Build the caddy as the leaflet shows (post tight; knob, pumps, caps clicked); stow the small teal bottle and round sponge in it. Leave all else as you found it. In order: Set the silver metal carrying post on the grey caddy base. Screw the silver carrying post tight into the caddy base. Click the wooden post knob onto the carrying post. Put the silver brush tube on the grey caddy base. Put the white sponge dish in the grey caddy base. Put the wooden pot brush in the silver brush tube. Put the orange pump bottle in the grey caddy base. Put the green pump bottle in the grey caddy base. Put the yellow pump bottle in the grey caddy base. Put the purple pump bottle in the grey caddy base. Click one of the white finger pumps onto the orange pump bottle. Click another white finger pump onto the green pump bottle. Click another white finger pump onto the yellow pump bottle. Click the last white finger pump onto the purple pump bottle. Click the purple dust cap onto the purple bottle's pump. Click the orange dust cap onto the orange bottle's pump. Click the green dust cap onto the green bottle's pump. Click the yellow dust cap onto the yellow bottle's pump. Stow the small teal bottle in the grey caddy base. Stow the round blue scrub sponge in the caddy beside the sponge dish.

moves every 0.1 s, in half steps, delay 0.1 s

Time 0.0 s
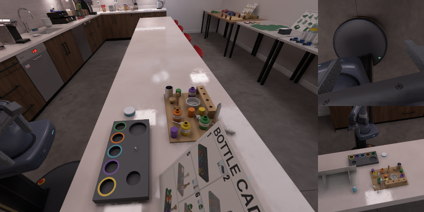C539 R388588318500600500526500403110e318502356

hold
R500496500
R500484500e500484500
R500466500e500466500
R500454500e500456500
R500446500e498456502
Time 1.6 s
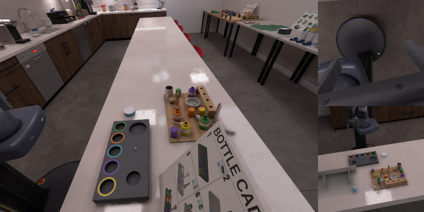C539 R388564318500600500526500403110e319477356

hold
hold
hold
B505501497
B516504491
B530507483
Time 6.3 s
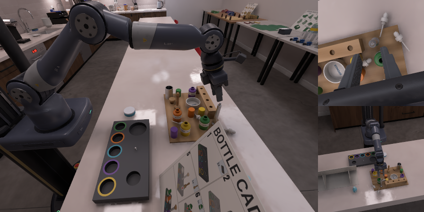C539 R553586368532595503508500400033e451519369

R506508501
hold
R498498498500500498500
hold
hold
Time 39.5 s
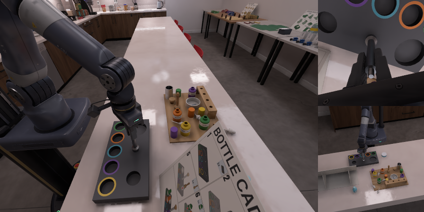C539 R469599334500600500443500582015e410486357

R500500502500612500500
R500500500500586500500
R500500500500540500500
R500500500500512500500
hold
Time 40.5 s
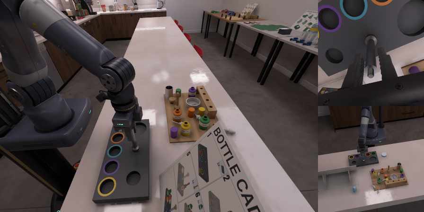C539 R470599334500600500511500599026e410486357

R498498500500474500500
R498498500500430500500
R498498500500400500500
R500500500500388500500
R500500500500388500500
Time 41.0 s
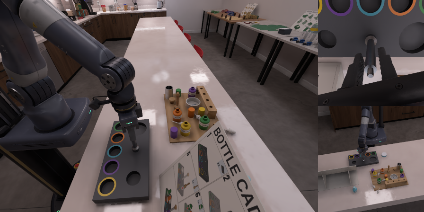C539 R469599334500600500457500590026e410486357

R500500500500390500500
R498498500500390502500
R498498500500388502500
R500500500502388500500
R498500498502390500500
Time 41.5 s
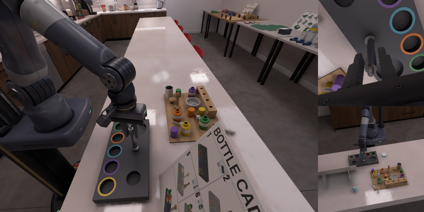C539 R470599334500600500400500508026e410486357

R498500498500388500500
R498500500500390500500
R500500500500388500500
R500498500500390500500
R500498500500390500500
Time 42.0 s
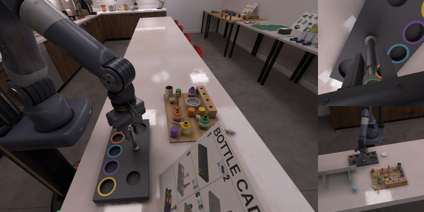C539 R470599334500600500442500418026e410486357

R498498500500388500500
R498500500500388500500
R498500500500388500500
R500500500500390500500
R500498498500390500500
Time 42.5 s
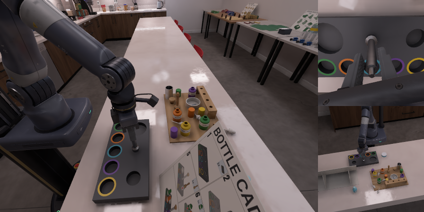C539 R469599334500600500542500409026e410486357

R498498498500388500500
R498500500500390500500
R498500500500416500500
R500500500500456500500
hold
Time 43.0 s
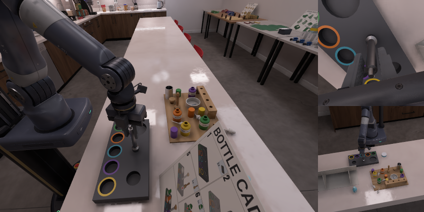C539 R469599334500600500597500476026e410486357

hold
R498498500500500500474
hold
hold
hold
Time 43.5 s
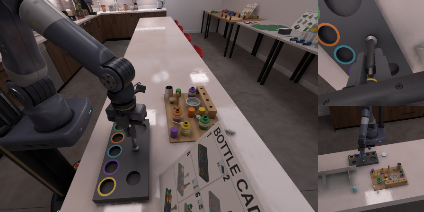C539 R470599334500600500598500478015e410486357

hold
hold
R498500500500526500500
R498500500500570500500
R498500500500600500500
R498500500500610500500
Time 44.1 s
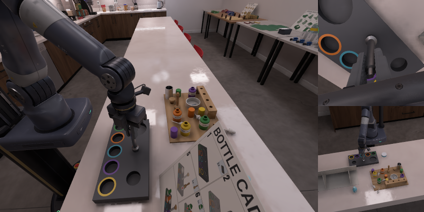C539 R470599334500600500584500446015e410486357

R498500500500610500500
R498500500500610500500
R498500500500610500500
R498500500500612500500
R498500500500612500500
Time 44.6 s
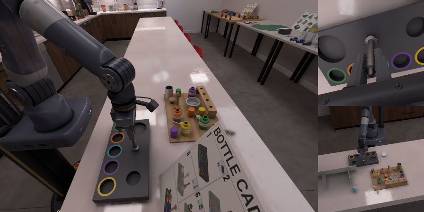C539 R470599334500600500497500400015e410486357

R498500500500612500500
R498500500500612500500
R498500500500610500500
R498500502500610500500
R498500502500610500500
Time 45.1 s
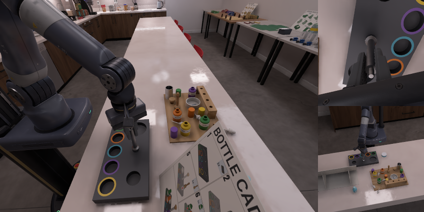C539 R470599333500600500412500452015e410486357

R498500502500612500500
R498500502500612500500
R498500502500610500500
R498500502500612500500
R500500502500612500500
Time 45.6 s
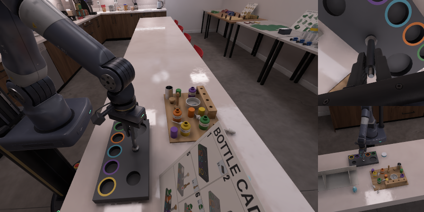C539 R469599333500600500415500552015e410486357

R500500502500612500500
R500500502500612500500
R500500502500610500500
R500500500500588500500
R500500500500542500500
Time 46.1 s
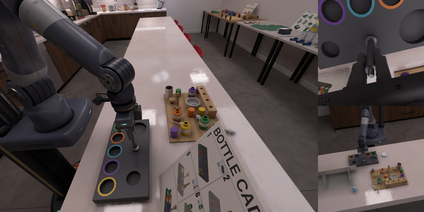C539 R469599334500600500500500600015e410486357

hold
hold
R500500500500500500511
hold
hold
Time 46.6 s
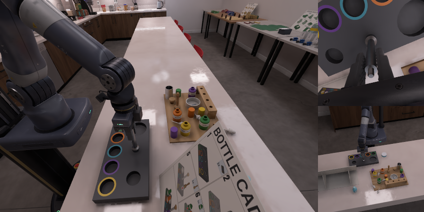C539 R469599334500600500511500599024e410486357

hold
R498498500500492500500
R498500500500458500500
R498500500500420500500
R500500500500402500500
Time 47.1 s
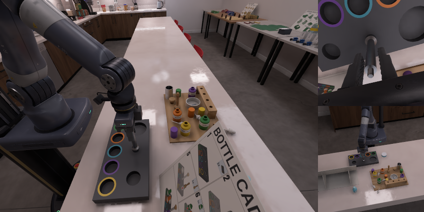C539 R469599334500600500490500599026e410486357

R500498500500398500500
R500498500500398500500
R498498500500398500500
R498500500500398500500
R498500500500400500500
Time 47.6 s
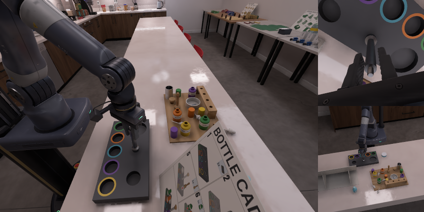C539 R469599334500600500413500549026e410486357

R500500498500400502500
R500500498500400502500
R498500500502400500500
R498498500502398500500
R498498500500400500500
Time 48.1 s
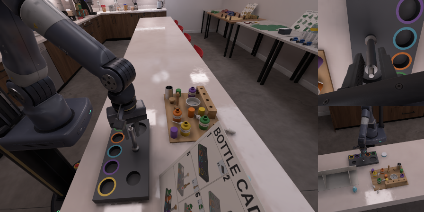C539 R469599334500600500409500459026e410486357

R500500500500398500500
R500500500500398500500
R500500498500400500500
R498498500500400500500
R498498500500400500500
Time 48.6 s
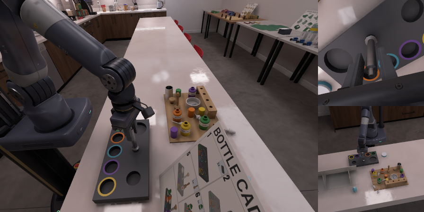C539 R470599334500600500481500402026e410486357

R498500500500398500500
R498500500500408500500
R500500500500442500500
R500498500500478500500
hold
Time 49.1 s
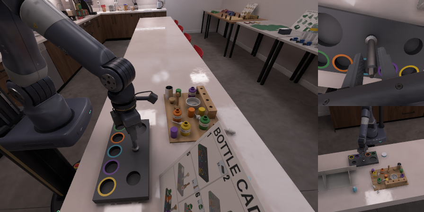C539 R470599334500600500551500414026e410486357

R498498498500500500474
hold
hold
hold
R498500500500508500500
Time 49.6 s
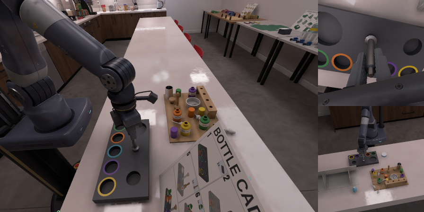C539 R469599334500600500552500414015e410486357

R500500500500544500500
R500500500500582500500
R498500500500600500500
R498500500500604500500
R498500500500606500500
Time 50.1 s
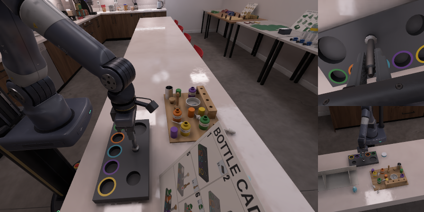C539 R469599334500600500494500400015e410486357

R500500500500606500500
R500500500500604500500
R498500500500606500500
R498500500498606500500
R500500500498596500500
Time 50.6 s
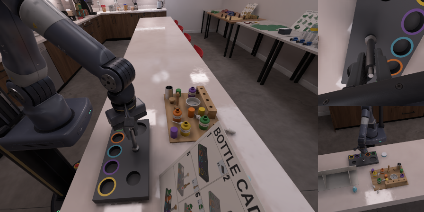C539 R469599334500600500414500449015e410486357

R500500500500564500500
R498500500
hold
hold
R498500500500544500500
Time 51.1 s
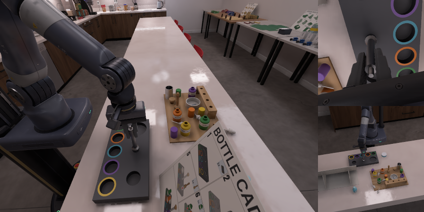C539 R469599334500600500401500484015e410486357

R498500500498588500500
R500500500498606500500
R498500500500600500500
R498500498500564500500
R498500498500522500500
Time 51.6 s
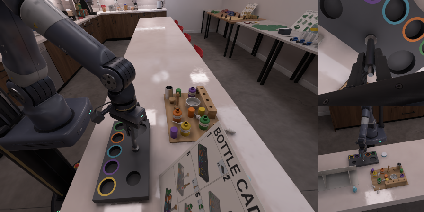C539 R470599334500600500417500555015e410486357

hold
hold
R498500500500502500515
hold
hold
hold
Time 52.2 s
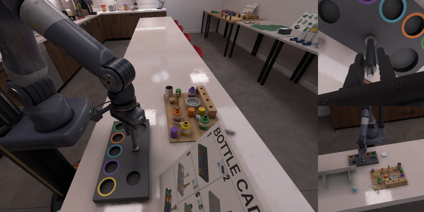C539 R469599334500600500419500559027e410486357

R500486500
R500462500
R500442498
R500432498
R503440516500494500526
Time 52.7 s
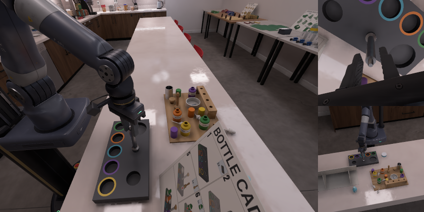C539 R469592334500600500419500559030e406484358

R510464543500482500500
R516490568500472500500
R520514580500466502500
R523528585500464500500
R525532585502464500500
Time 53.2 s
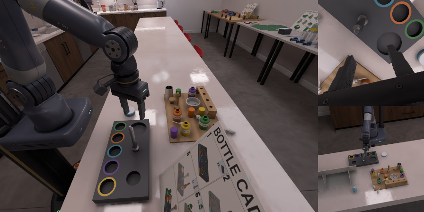C539 R473585347500600500410500543056e403483364

R527530585502464500500
R531530584502464500500
R533532581500464500500
R536532579500464500500
R541530580502464500500
